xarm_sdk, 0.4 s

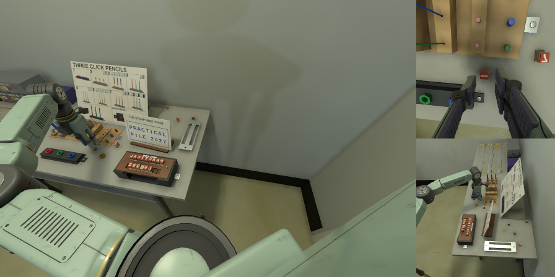R 836 284 836, 3 6 -100, -52 -85 -7, 30. Base. Camera 227 -32 1345, 61 -27 -75, -41 -91 0
arm.set_servo_cartesian([836.1, 284.3, 836.0, -176.0, 0.1, -31.1])
arm.set_gripper_position(213)
base.move(0.0, 0.0, 0.0)

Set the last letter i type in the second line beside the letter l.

arm.set_servo_cartesian([838.9, 286.0, 818.2, -175.9, 0.1, -31.4])
base.move(0.0, -0.1, 0.0)
